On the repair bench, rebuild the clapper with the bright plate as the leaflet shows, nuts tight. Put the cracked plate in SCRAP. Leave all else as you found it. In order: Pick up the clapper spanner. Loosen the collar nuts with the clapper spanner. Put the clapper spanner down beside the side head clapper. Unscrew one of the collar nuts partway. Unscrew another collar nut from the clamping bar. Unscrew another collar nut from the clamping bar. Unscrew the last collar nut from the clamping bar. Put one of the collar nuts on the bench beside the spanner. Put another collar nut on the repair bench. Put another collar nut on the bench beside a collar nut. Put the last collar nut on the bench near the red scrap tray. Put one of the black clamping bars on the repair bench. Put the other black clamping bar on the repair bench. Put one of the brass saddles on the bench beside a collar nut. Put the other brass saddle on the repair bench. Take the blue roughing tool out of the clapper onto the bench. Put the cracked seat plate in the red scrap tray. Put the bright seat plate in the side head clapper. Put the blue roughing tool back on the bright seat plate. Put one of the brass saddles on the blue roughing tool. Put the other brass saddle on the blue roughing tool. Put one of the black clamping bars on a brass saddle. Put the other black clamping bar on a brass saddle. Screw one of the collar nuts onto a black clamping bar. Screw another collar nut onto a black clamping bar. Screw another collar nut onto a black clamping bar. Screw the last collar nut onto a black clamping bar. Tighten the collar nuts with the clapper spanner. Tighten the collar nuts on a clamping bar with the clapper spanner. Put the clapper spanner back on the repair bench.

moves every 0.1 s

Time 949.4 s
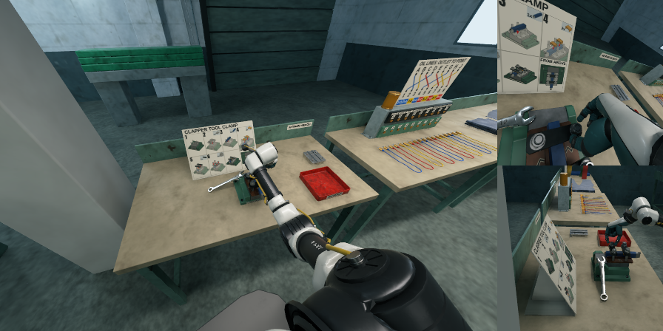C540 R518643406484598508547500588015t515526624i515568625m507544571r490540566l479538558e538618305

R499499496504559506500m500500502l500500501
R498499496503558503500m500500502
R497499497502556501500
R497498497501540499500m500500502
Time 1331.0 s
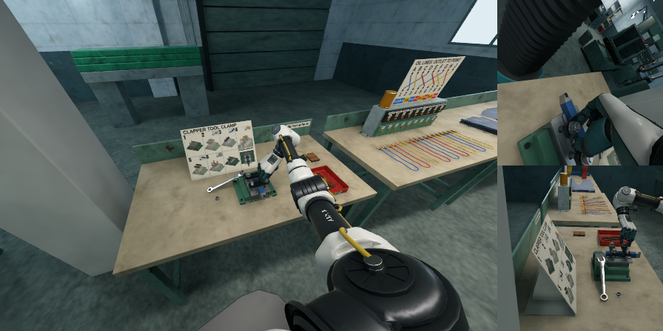C540 R522644390482597517432500427014t515526624i516568625m507544574r490540566l479539559e546594324

hold
hold
R499498497500500500500t500503500i500498500
Rt500504500i500497500
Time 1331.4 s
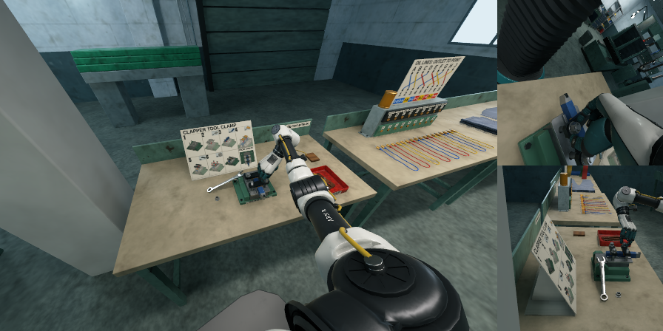C540 R522644390483597517432500427014t515527624i516567625m507544574r490540566l479539559e545594324

hold
Rt500504500i500497500
Rt500499500i500497500
Ri500497500
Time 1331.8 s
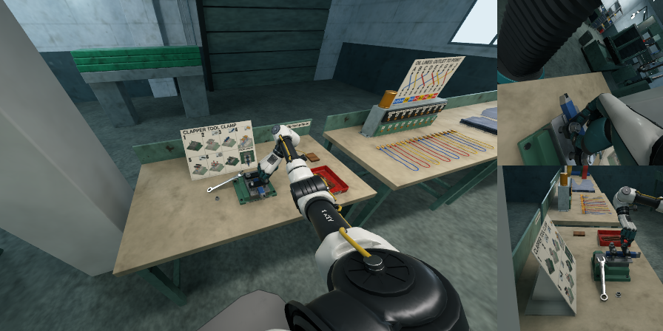C540 R522644390483597517432500427009t515530624i516564625m507544574r490540566l479539559e546595324

Ri500497500
Rt500499500i500496500
Ri500496500
Rt500504499i500497499
Rt501509498i501493497m500500497r500500498l500500498
Rt501515496i502488495r500500497
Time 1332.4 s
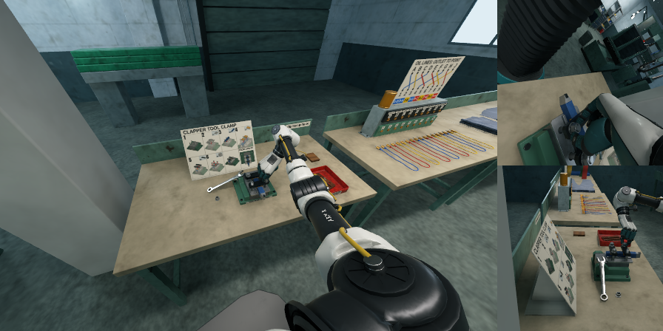C540 R522644390482597517432500427007t515530624i516560625m507544573r490540565l478539558e546595324

R500497498500501500500t501514496i502487495m500500497r500500497l501500497
R500498498500511500500t501514496i502486495m500500497r500500497
R500498498500524500500m500500497r500500497l501501498
R500498497501533500500m500500497r500500497l501501498
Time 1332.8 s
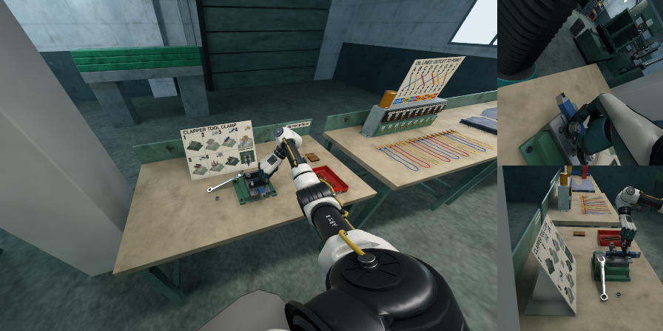C540 R522644390487597520419500442006t515531624i516560625m507544569r490540561l479540555e551599321

R499498497501541500500m500500497r500500497l500500498
R498498498500547500500t502513496m500500497l500500498
R498498498498552500500t503513496i502487495m500500497r500501497l500500498
R498498499497553501500
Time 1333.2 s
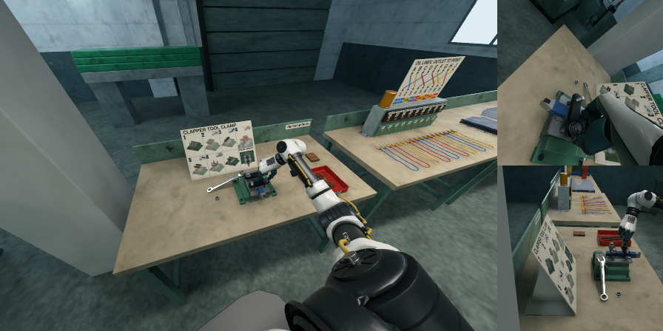C540 R522644390501598522400501501006t514532624i516560625m507544565r490541558l479540553e567607308

R498497499495553502500i502486495m500500497l500501498
R498497500494554503500
R499498500493554505500m500501498r500501499
R500498500493552507500
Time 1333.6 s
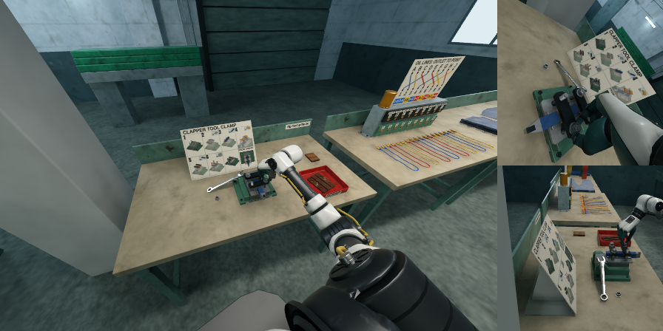C540 R522644390508599509425500567006t514532624i516561625m507545563r490541557l478541551e568614300

R500497499495538506500
Rr499501499l500501500
hold
R499498498500501499500
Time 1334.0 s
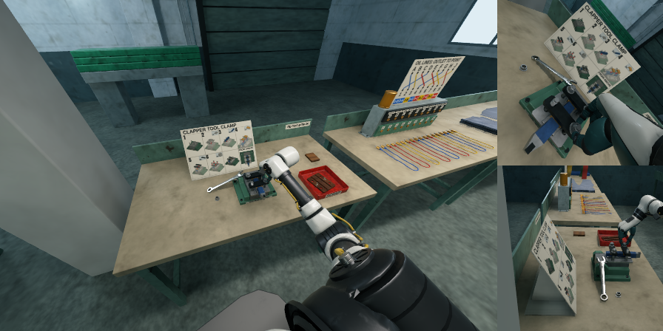C540 R522644390505600504444500583006t514532623i516561625m507545562r490542556l478542551e565617298

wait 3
Rt502508498i501491497
Rt500501500i500499500
Rt500498500i500502500
Rt500496500i500504500
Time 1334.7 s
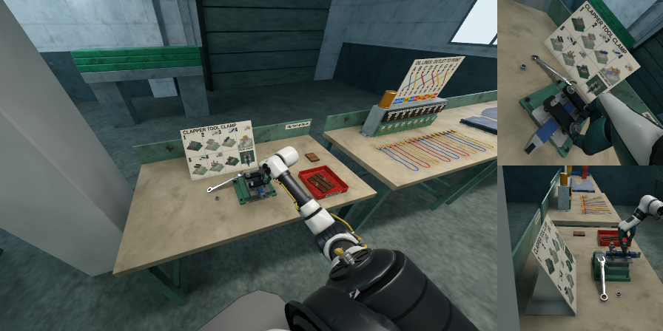C540 R522644390506600504444500583008t513531624i515563625m507545562r490542556l478542551e564618299

Rt500495500i500504500
Rt500497500i500503500
R500498499t501498500i500503500m500499505r500498503l500500502
Rt501498500m500499506r500498506l501498505
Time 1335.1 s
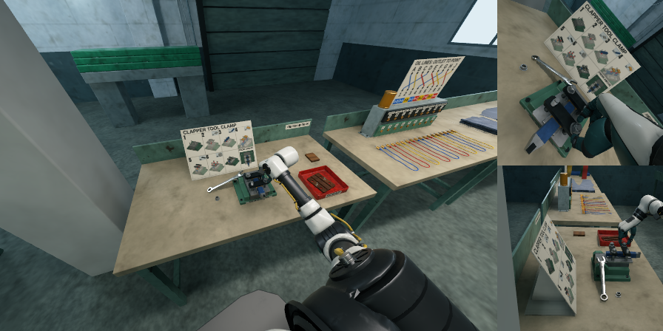C540 R522644390506600504444500583014t514527624i515567625m507545564r490542557l478542551e564618299

R500496499i500502500m499500506r500498506l501497505
R499492499t501498501m499500506r500500503l501498505
R496487499500499500500m500500502r500500502l500500503
R490481498501497500500m500500502r500500502l500500502
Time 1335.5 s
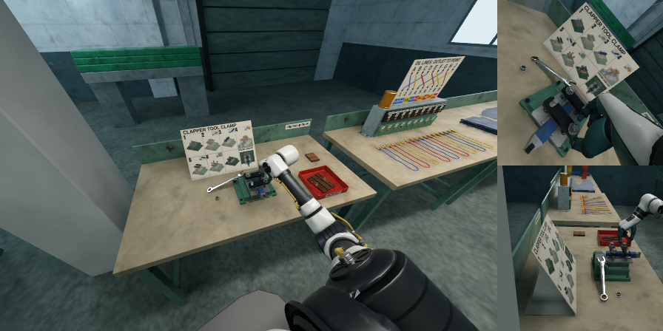C540 R522642390506600504444500583017t515524624i515569625m506544571r490540562l478539558e564617300

R479478497502493499500m500500502l500500502
R464480496502488498500r500500502
R452481496503484498500m500500502r500500502
R448483496503482498500m500500502
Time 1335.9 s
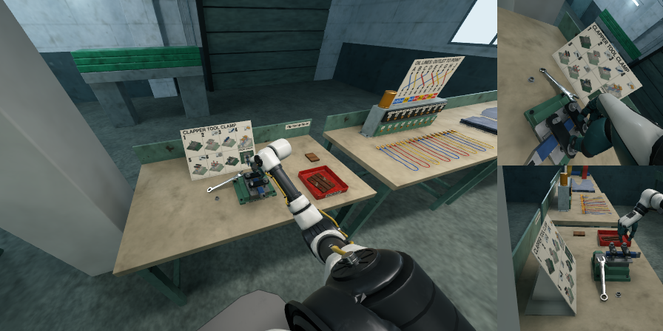C540 R510634390507599508433499574017t515524625i515569625m506544573r490540565l478539559e553618303

R448483496503482498500
R449487495503482497500
R449494495504483497500
R450506495504483498500
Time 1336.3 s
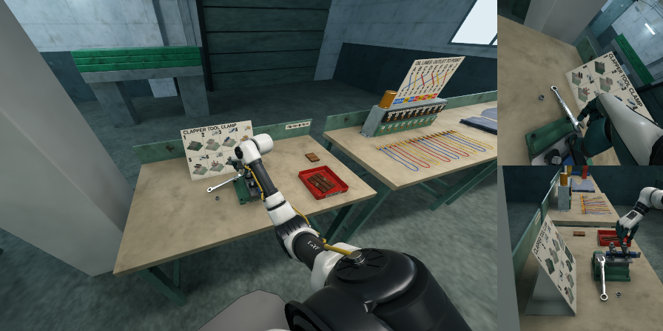C540 R490630388508599514417499555017t515524625i515569625m506544574r490540566l478539560e533618305

R452517495503484498500
R456528496503485498500
R461535496503486498500
R466539496503488499500
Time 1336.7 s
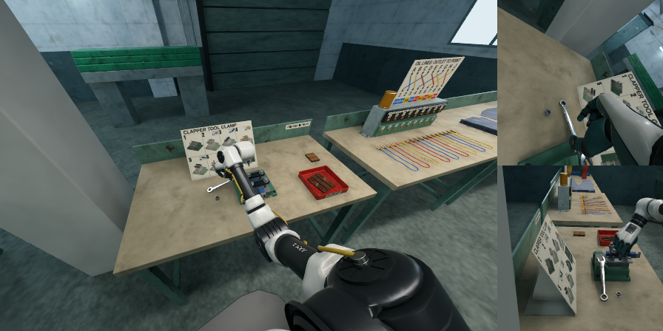C540 R472640388507598519407500537017t515524625i515569625m506544574r490540566l478539560e519618302

R471540496502489499500
R474542497502491499500
R477539497502492499500
R483531497502494500500
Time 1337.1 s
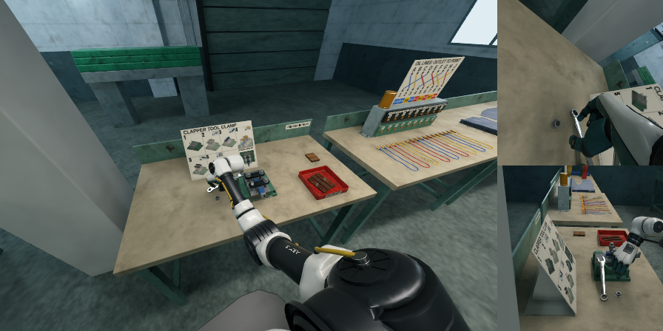C540 R462657387506597522403501524017t515524625i515569625m506544574r490540566l478539560e512617300

R489519498
R495509498501499500500
hold
hold
